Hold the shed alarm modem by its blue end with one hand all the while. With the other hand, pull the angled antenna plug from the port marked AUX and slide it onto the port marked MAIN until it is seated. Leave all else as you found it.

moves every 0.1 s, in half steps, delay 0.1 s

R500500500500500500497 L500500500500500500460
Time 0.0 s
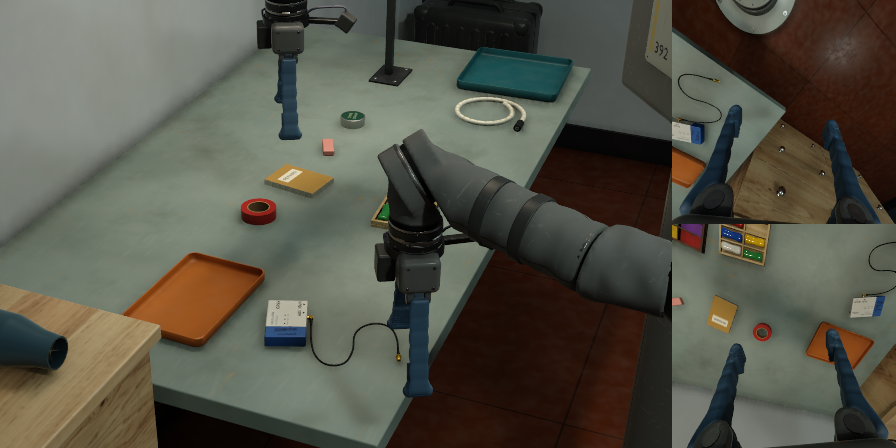C530 R478693653500600500510500401124e537642711 L521716528500600500510500401124e590657481

R501502497501498502500 L496502505500496500460
R503504492504494507490 L490504512502490499460
R506510486508486512500 L481506525504480498460
R510514479514480518486 L472510537504470495464
R512520471516476523500 L463514546506462495500
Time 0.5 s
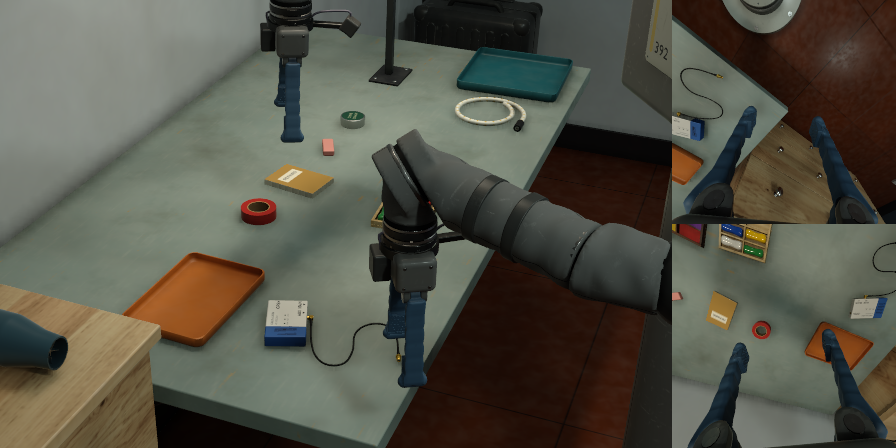C530 R479694651494600504516505401106e537643711 L519717531501600502519501402081e587657484

R513522469518472527492 L457516553506458495500
R514522466519470528500 L455516557507454496500
R515522463521468528492 L456516558507454496500
R515524463521468528500 L453516558507454496500
R515522463521468528492 L453516558507454496500
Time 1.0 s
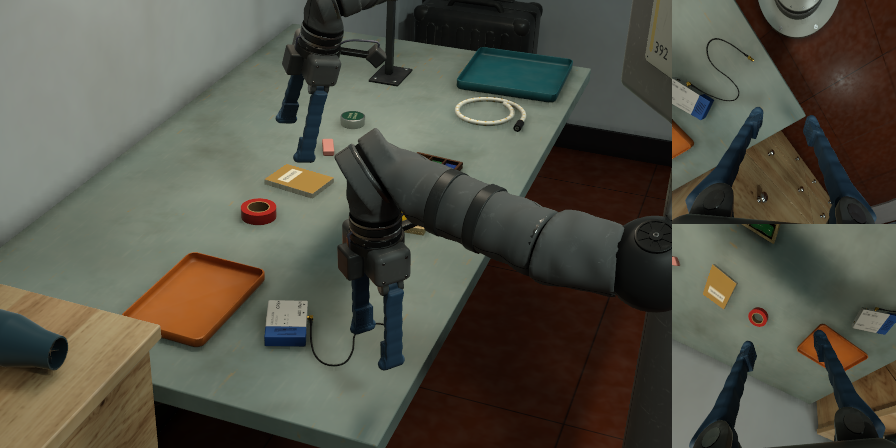C530 R482698644474595514534523409090e537648709 L510720543504600507549504413065e578658494

R515524463519470528500 L453516558507452496500
R515522463520468530492 L454516559507452496500
R515522463520468530500 L453516558507452496500
R515520463520468530492 L454516559509454495500
R516520461519470528500 L453516558509454495500
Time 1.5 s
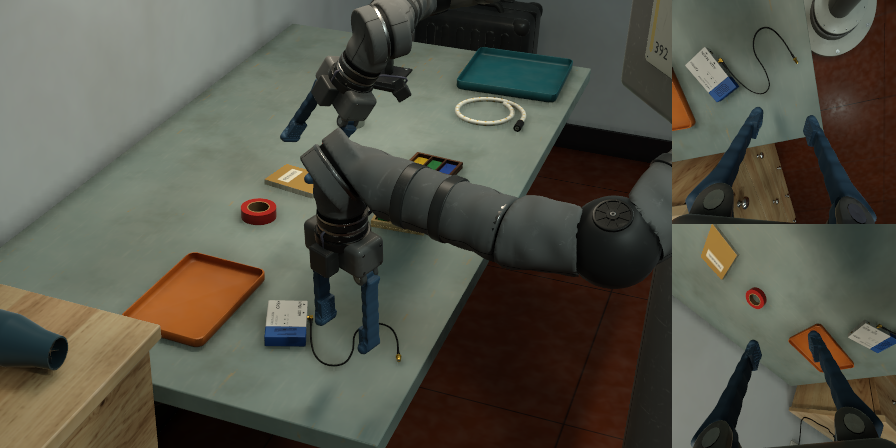C530 R484703638453586519545542421069e537653706 L501723554505599513573506432065e572658503

R516520461521470528492 L453516558507454496500
R516522461521468528500 L453516558507452496500
R516522461522468529493 L453516558507452496500
R517520462519468528500 L453518558507452496500
R517520462519470528494 L455516557507454496500
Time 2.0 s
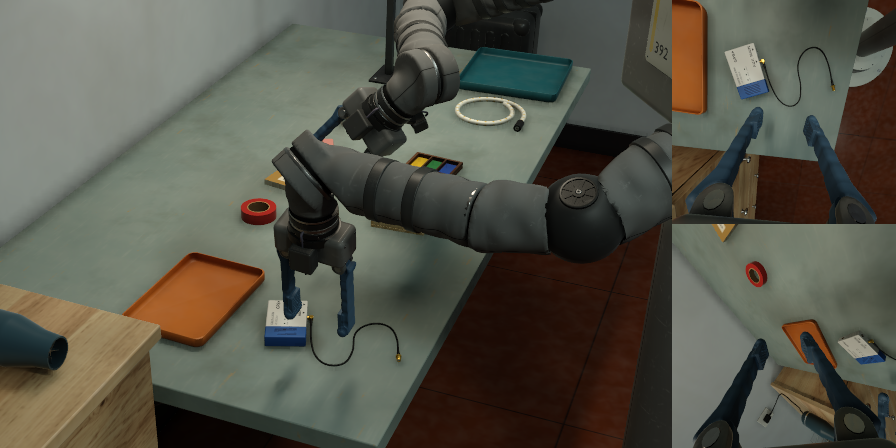C530 R488707629431570518550564442051e538662700 L491727567503598520593505464065e564658519

R516518465518472527500 L457522553507458496500
R514518466517474525497 L460528549505460497500
R512514471513476520500 L465536542505466497500
R510512475511480517500 L471540535504470498500
R509510482509484513500 L476538528504476498500
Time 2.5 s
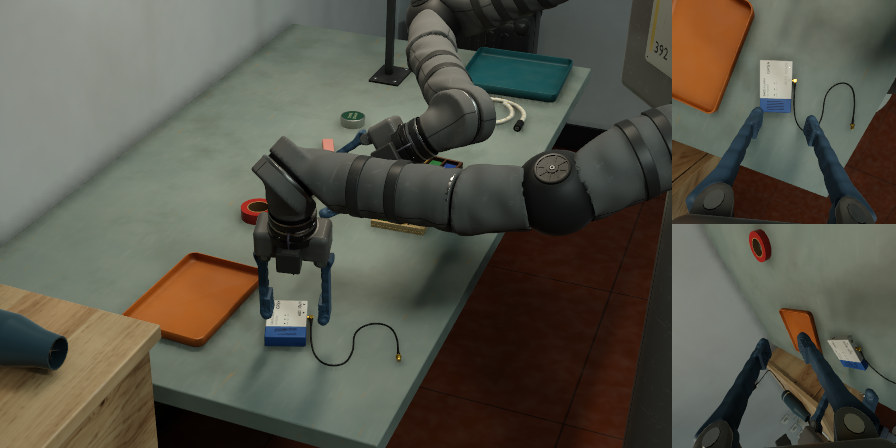C530 R490711622418556512547578459042e539666698 L483733577500597525600502491065e561658533

R506508486508488512500 L481534521502482499500
R504504491 L487524514
R502502495502496504497
hold
hold
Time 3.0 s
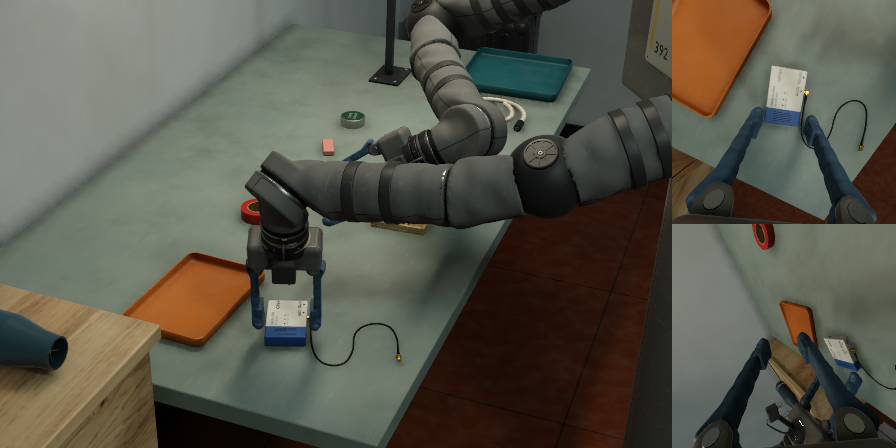C530 R491712620415551509545582465042e539667697 L481738580499597526600501499065e560658540

L500500500
hold
hold
hold
L498512501
L496522500501498502500
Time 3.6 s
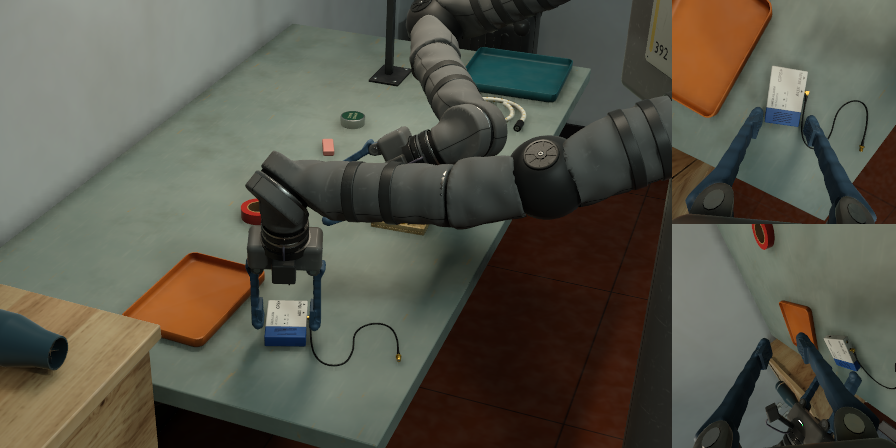C530 R491712620415551509545582464039e539667697 L481738580499597526600502499065e560658540

L496530502
L497530499
L498526501
L498520501
L500514500
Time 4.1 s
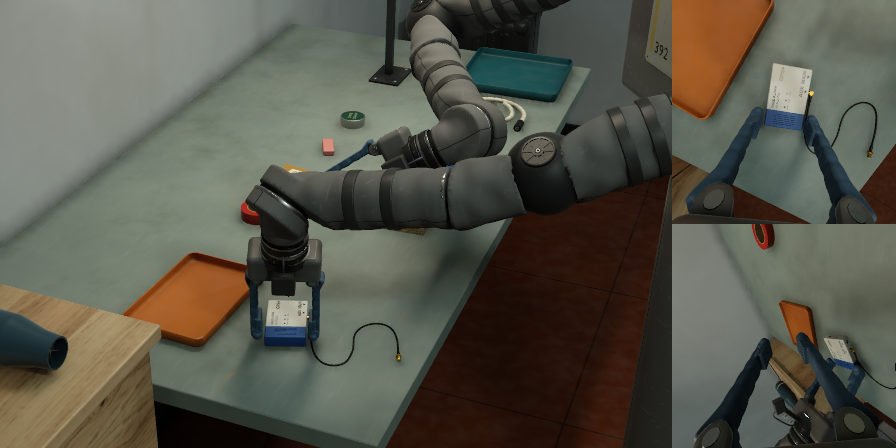C530 R491712620415551509545582464039e539667697 L480743580498596526600502499065e560659544

hold
hold
L500500500500500500460
L500500500500500500460
L500500500500500500460
hold
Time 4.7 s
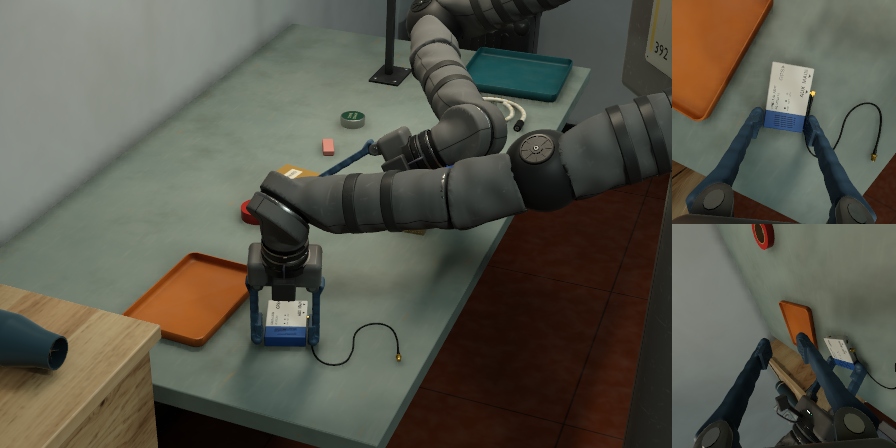C530 R491712620415551509545582464039e539667697 L480744580498596526600502500065e560659546

hold
L500500500500500500490
R501500497501500502475 L500498500500500500490
R502504490505496504500 L500488500499500498490
R505510479506490508500 L502472499499498498500
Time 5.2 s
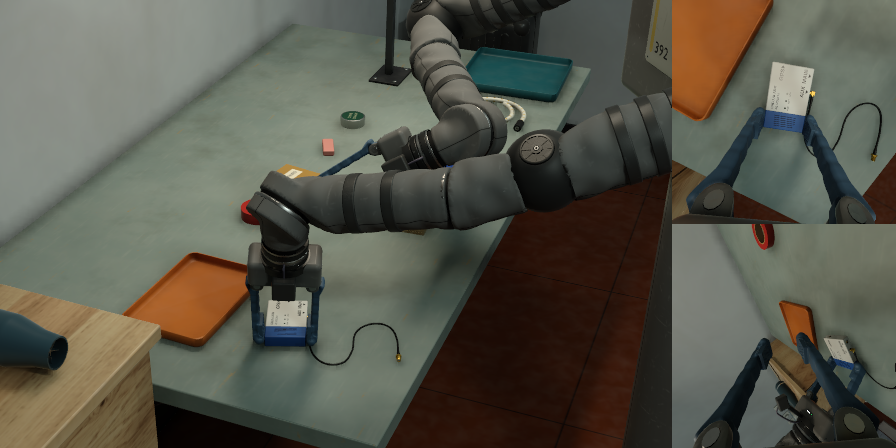C530 R491712620414551509545582465039e539667696 L480744580498597526600502500059e560659546

R511518465510484515500 L504450500501492493500
R514524452514478520500 L511436499501486488500
R519528441517472525500 L517434498503482483500
R519530436519470528500e491510451 L520440499503478480500
R522530433519468528500 L519450497504480482500
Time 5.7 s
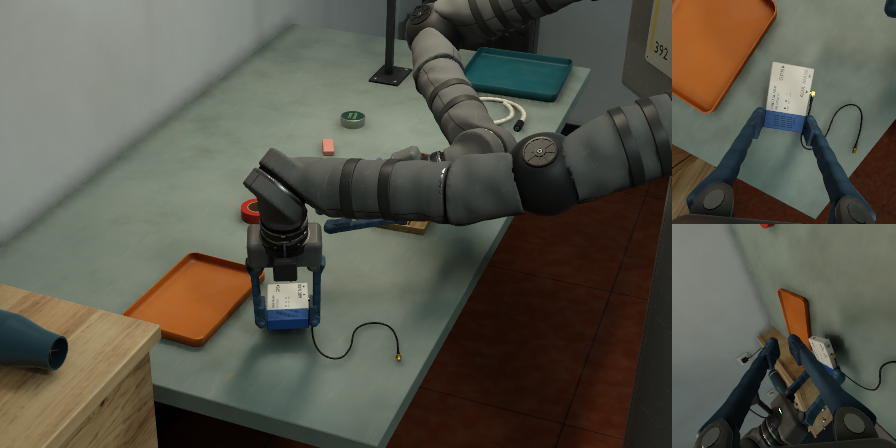C530 R493715613409541503540589476014e538670691 L481735580501597526600497506059e560657540

R520530434519468528500 L518458500503482483500
R518528439520472526500 L513468500503486487500
R517526444516474523500 L510476502502488490500
R514524452514478520500e492502457 L506486499
R509520460512482514500
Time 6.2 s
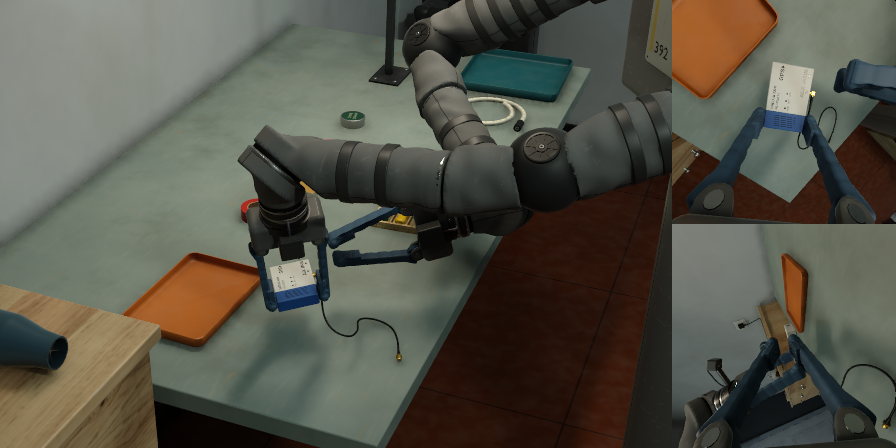C530 R497722599403522486523597497014e536673679 L485727580508596528597486519059e559654537

R497514472507488510500
R486508480505492504500
R484506490
hold
hold
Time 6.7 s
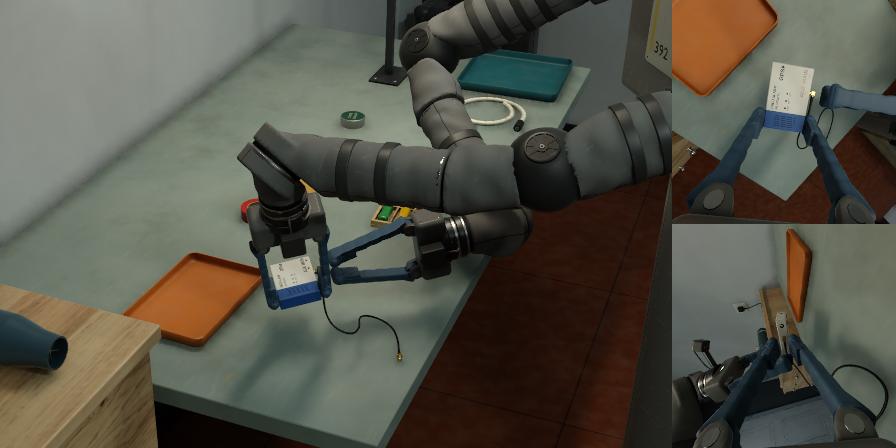C530 R496724594403517480517598503014e535672675 L485726580509596528597485520059e559654537

hold
hold
hold
hold
hold
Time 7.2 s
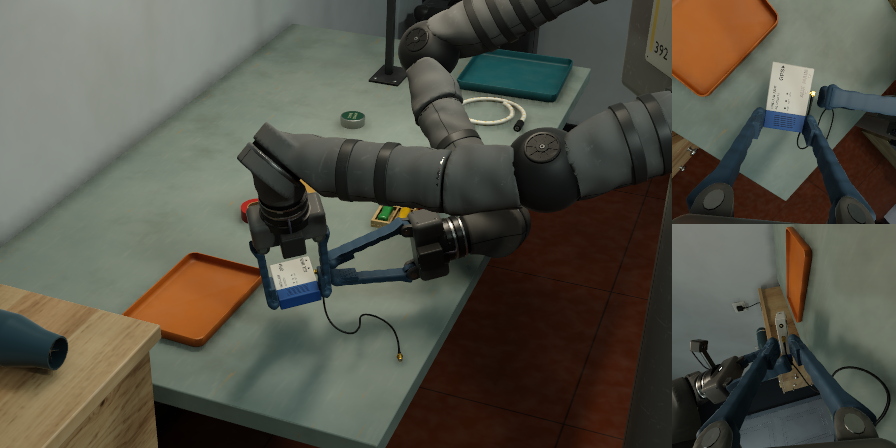C530 R496724594404518480518598504014e535671675 L485726580509596528597485520059e559654537

hold
hold
hold
hold
R490502498
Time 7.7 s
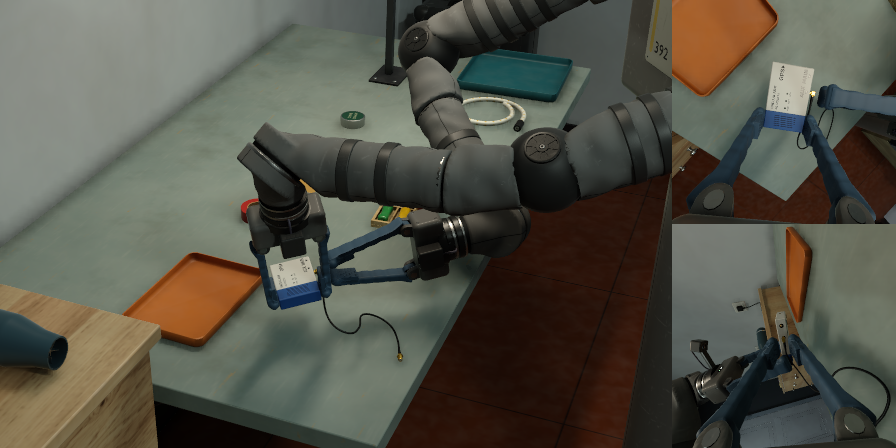C530 R496724594404518480518598504014e535671675 L485726580509596528597485520059e559654537

R482504496
R477504494499502503500
R478504493
R481504494
R487502496
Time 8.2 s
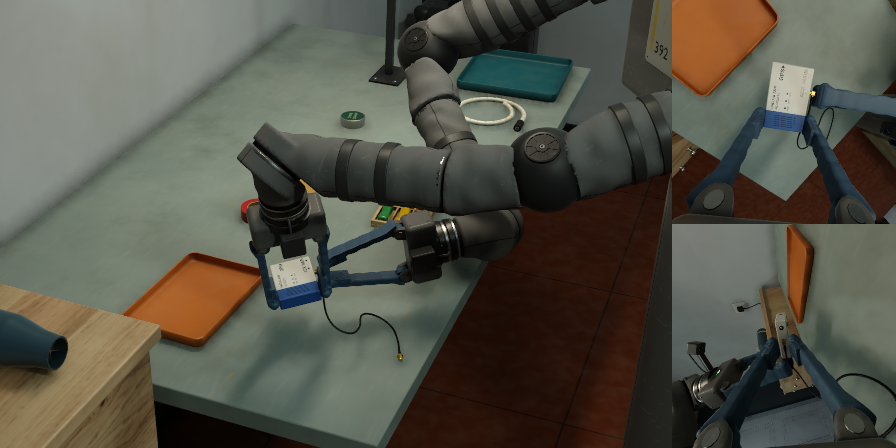C530 R492725593403517481516599503014e534671673 L485726580509596528597485520059e559654537

R492502497
hold
hold
R500500500500500500486
hold
hold
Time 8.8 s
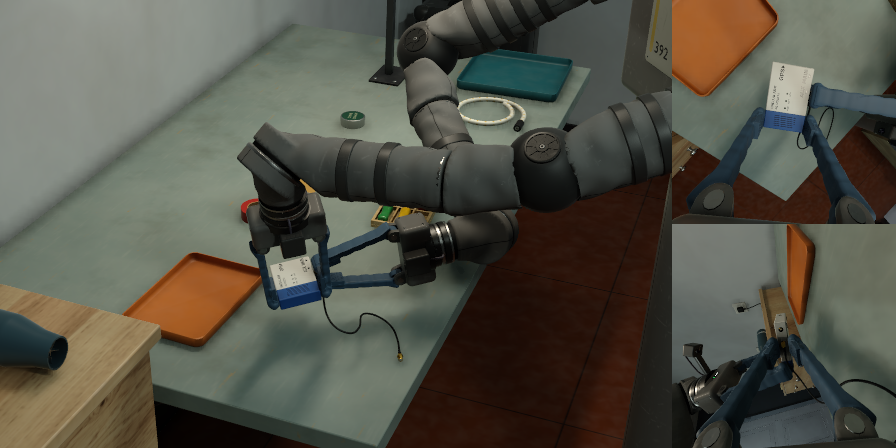C530 R491725592403517481516599503014e534671673 L485726580509596528597485520059e559654537

hold
hold
hold
hold
hold
R500500500514498502500e492488493
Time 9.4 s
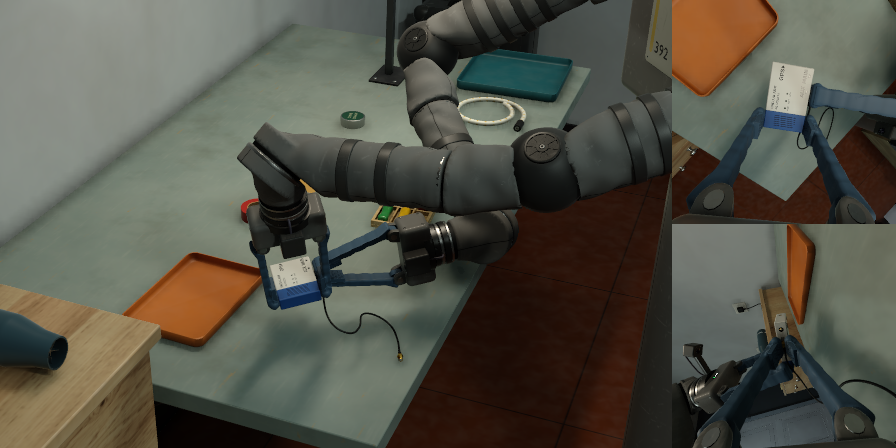C530 R491725592403517481516599503004e534671673 L485726580509596528597485520059e559654537

R503500501528494506500e489482488
R503500501539492507500e487480484
R505500502540492509500e490484485
R510500502530496507500
R513498503
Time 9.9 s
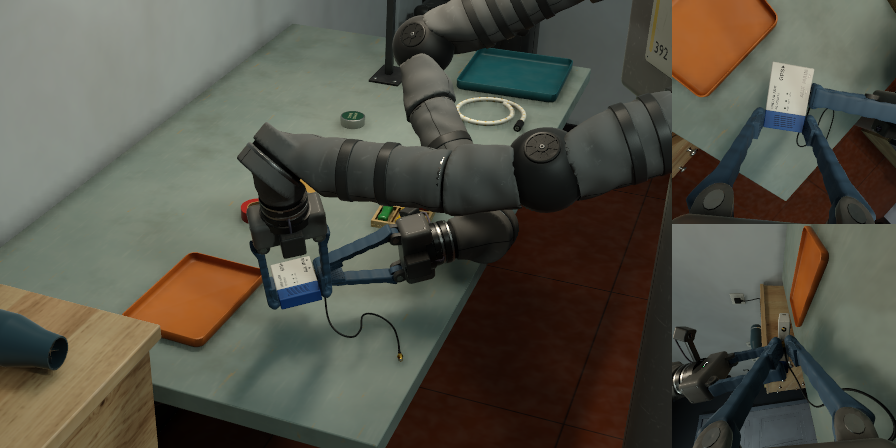C530 R491725592403517481512596524004e532668671 L485726580509595528597485519059e559654537

R517498503
R520498503
R518498504
R512498505
R506498508497500499500
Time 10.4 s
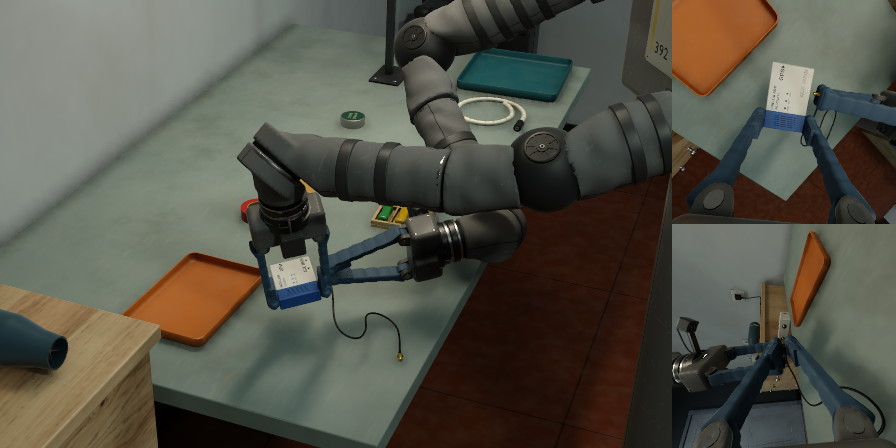C530 R494725593403517481511595529004e533669671 L485726580509596528597485520059e559654537

R502498513493500499500
R496498518485502497500
R492500520478504496500
R488500520471506492500e503498523
R487500518468506494500e502498521
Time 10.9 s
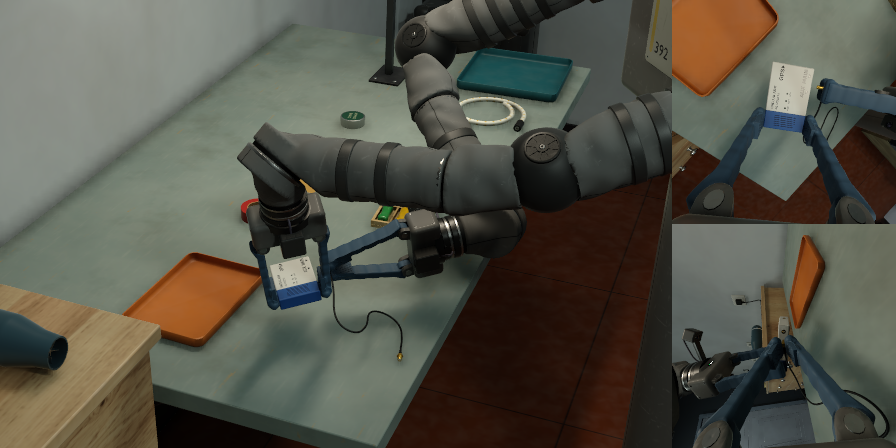C530 R494725596403517481514597518004e534669675 L485726580509596528597485520059e559654537

R488500513472504494500e502498517
R490500507480504497500
R493502504487502497500
hold
hold
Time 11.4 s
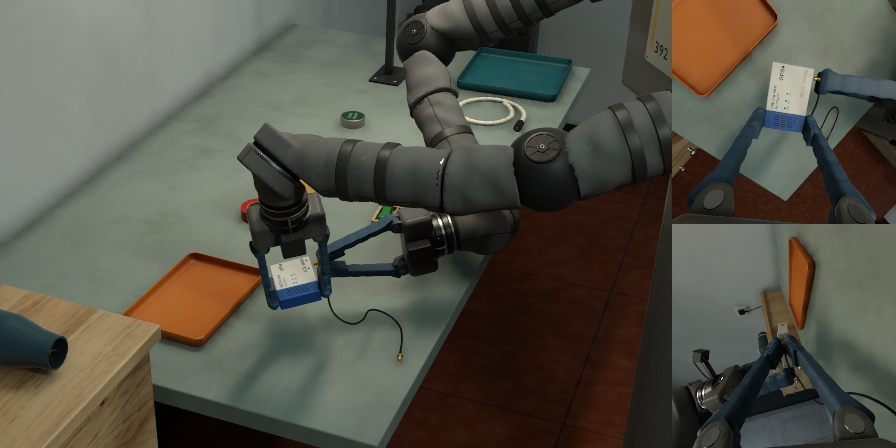C530 R492725598403517481517599503004e534669678 L485726580509596528597485520059e559654537

hold
hold
R497500499
R495500498
R492500497
R490500498
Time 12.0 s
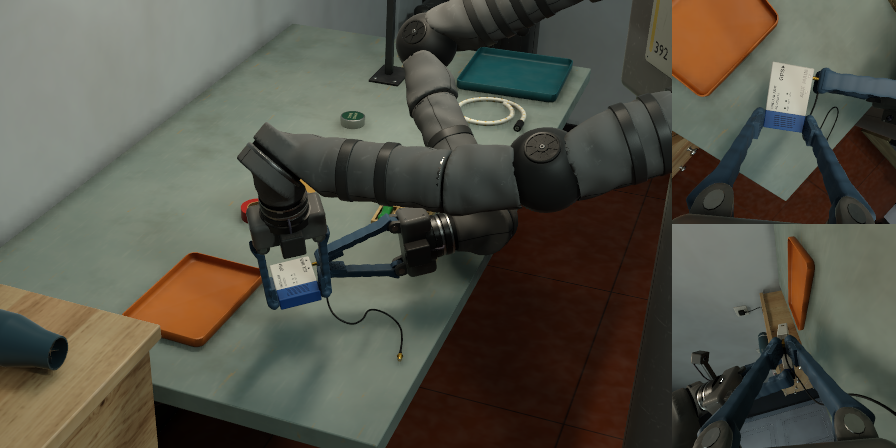C530 R491725598403517481517599503004e534669678 L485726580509596528597485520059e559654537

R490502498
R487502497
R485502497
R483502497
R483502497
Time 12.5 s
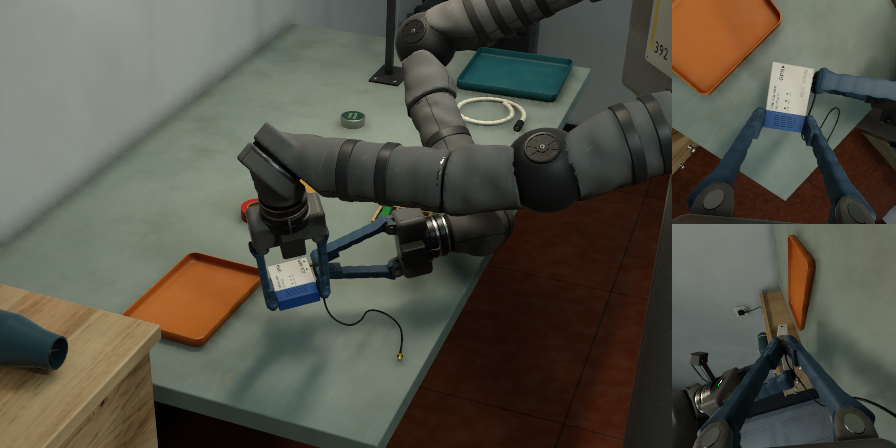C530 R490726598403517481517599503004e534669677 L485726579508596528597486522059e559654537

R483502497
R483502497
R484500499
R484500499
hold
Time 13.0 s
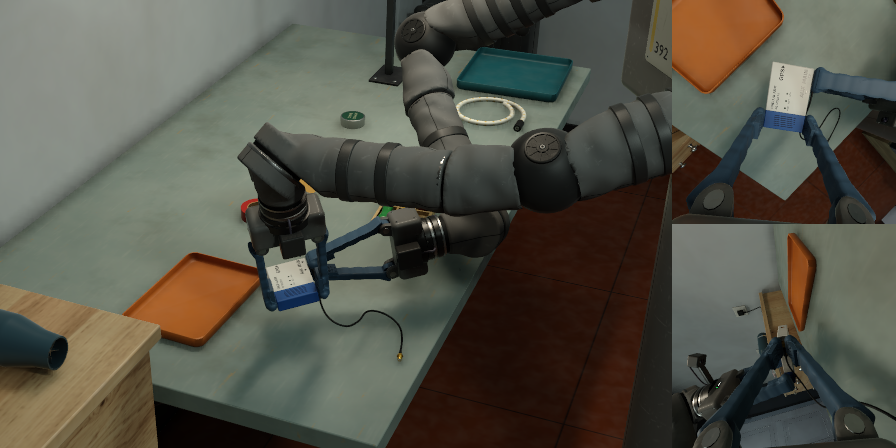C530 R488726597403517481517599503004e533668677 L484726579507596527596486523059e559654537

hold
hold
R496500502
R502498504
R506498504
R509496504
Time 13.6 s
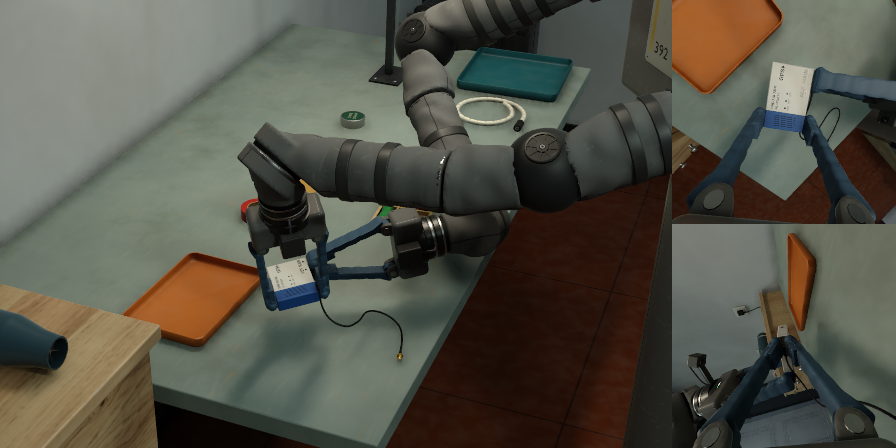C530 R488726597403517481517599503004e533668677 L485726579508596528597486522059e559654537

R508498503e498498501
R508498503
hold
hold
hold
R500500500
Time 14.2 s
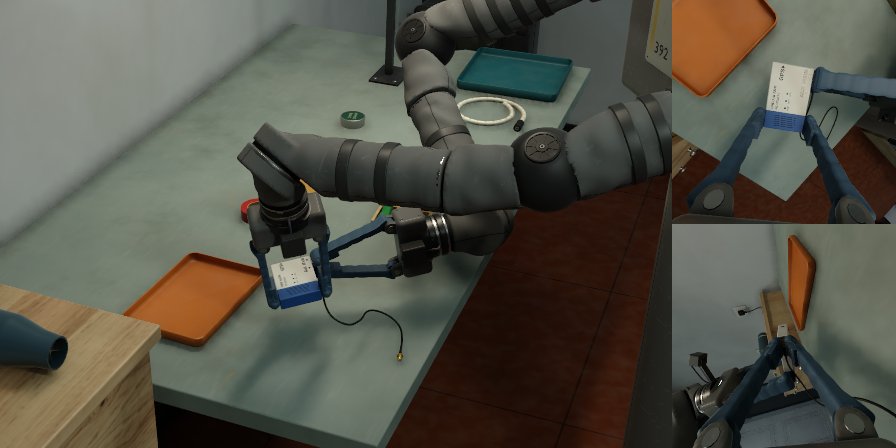C530 R490725598403517481517599503004e533668677 L485726580509595528597485519059e559654537

R500500500500500500512
hold
R500500500
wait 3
R503500501
R515496503
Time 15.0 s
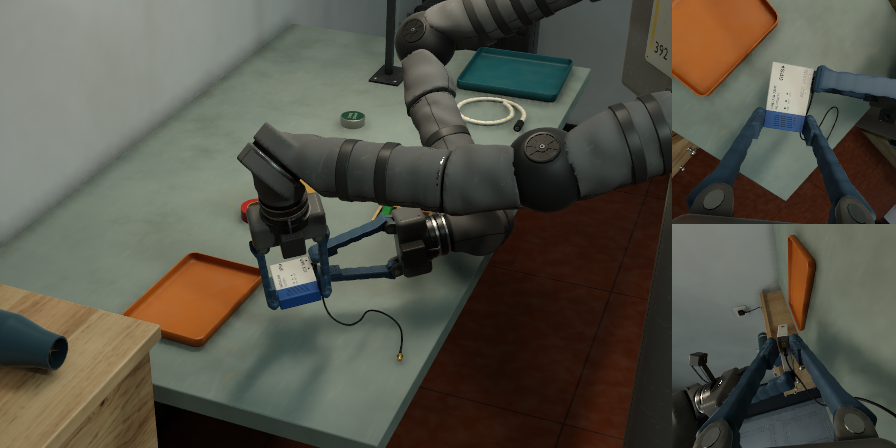C530 R490725598403517481517599503018e533668677 L485726580509596528597485520059e559654537

R531492509
R551482517
R565472525e515514533 L500500500
R567464531 L496510500500504504500
R564460533 L491520500499510507500
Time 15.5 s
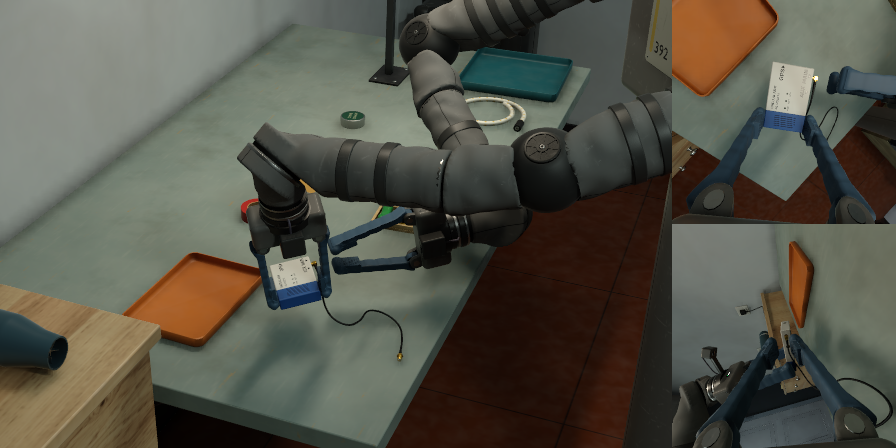C530 R500721601403517481517598503018e536671682 L485727580508596528597486519059e559654537

R554462531 L487532500497516513500
R548466527 L483538502497520517500
R536472522 L480542501498522519500
R529480517 L482542500498520519500
R516488510 L485544501498516514500
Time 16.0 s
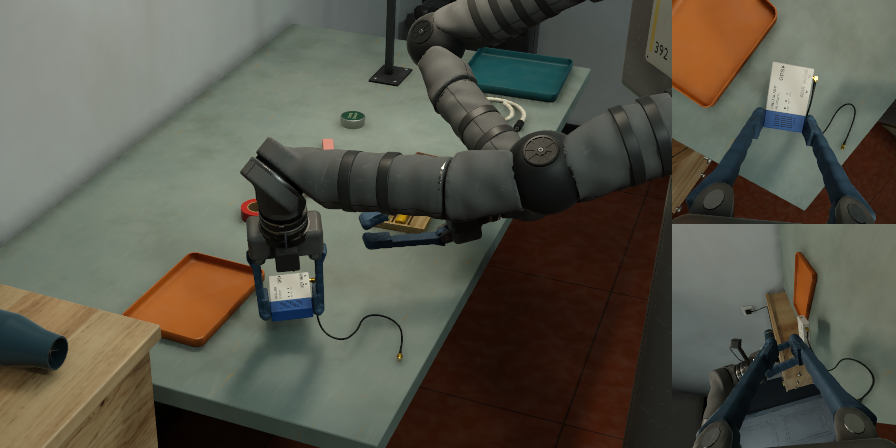C530 R509715606403517481517598503018e539672689 L482733580503596527600495508059e559656540

R509494504 L489544501499512512500
L491542500499508507500
L496538500498506505500
L496530502500504504500
L498524501499502503513
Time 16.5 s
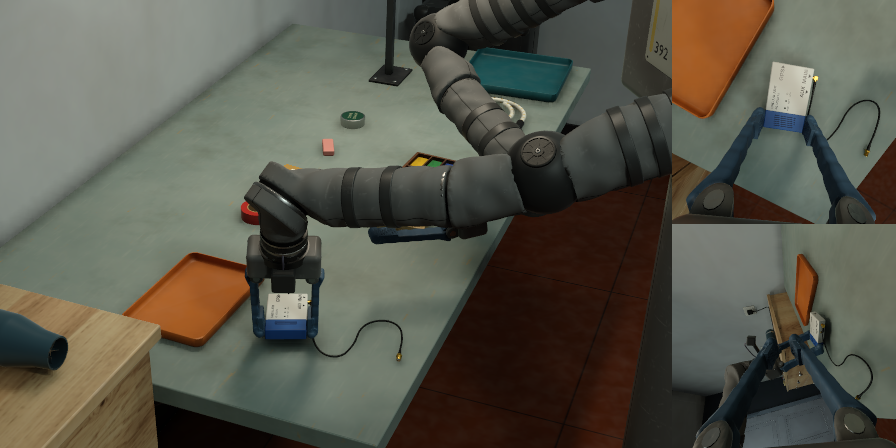C530 R510714607403517481517599503018e540673690 L480743580498597526600502500059e560659545

hold
L498506501
hold
hold
hold
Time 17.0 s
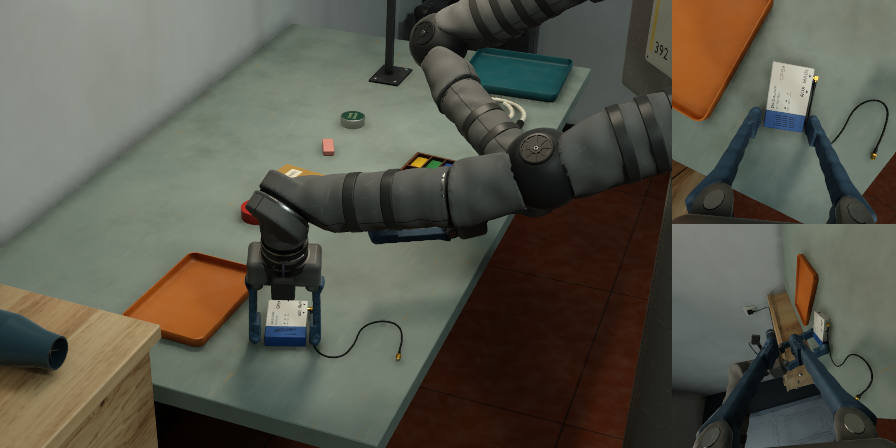C530 R510714607403517481517599503018e540673690 L480744580498597526600502499072e560659547

hold
hold
hold
L500482500
L504462498
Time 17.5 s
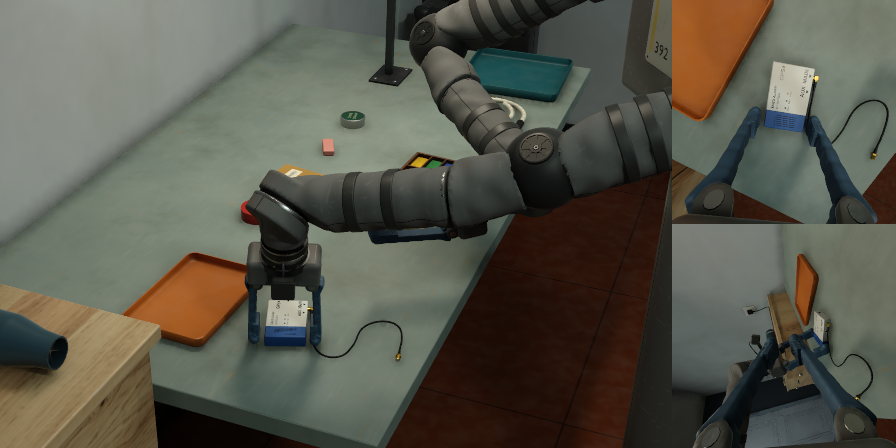C530 R510714607403517481517599503018e540673690 L480744580498597526600502499072e560659546

L515436490
L533420481e519506383
L549416473
L561420469
L558434473
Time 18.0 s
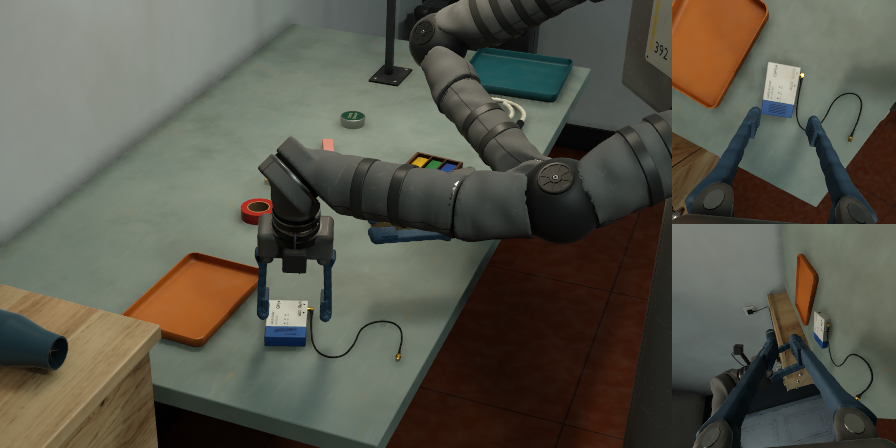C530 R510714607403517481517599503018e540673690 L485730577497597525600503500072e562660529

L546448476
L529468485
L514484493
hold
hold
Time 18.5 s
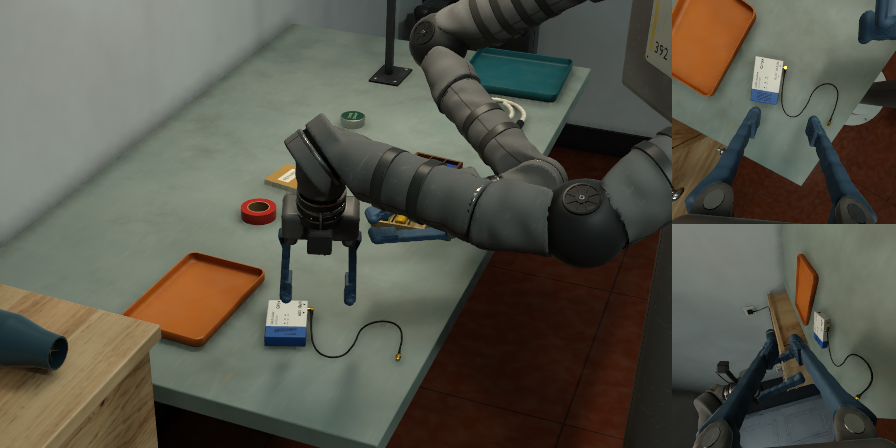C530 R510714607403517481517599503018e540673690 L492722573497597525600503500072e566659515

hold
hold
hold
hold
hold
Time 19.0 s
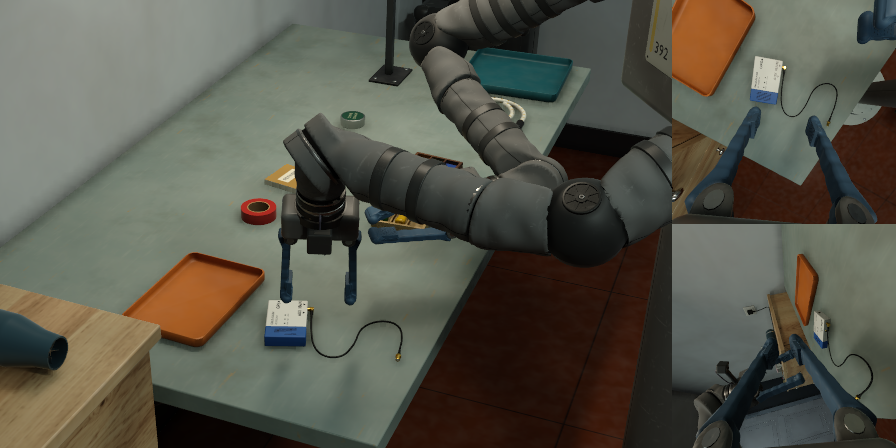C530 R510714607403517481517599503018e540673690 L492722573498597526600502499072e566659515

hold
hold
hold
hold
hold
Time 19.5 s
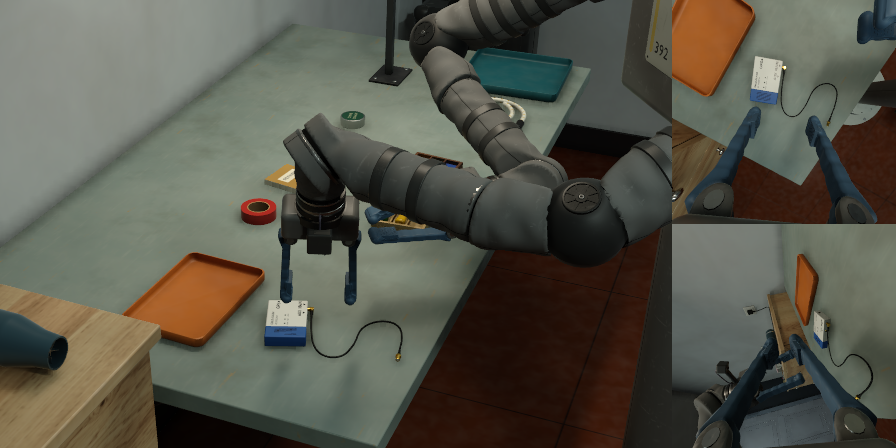C530 R510714607403517481517599503018e540673690 L492722573498597526600502499072e566659515

done
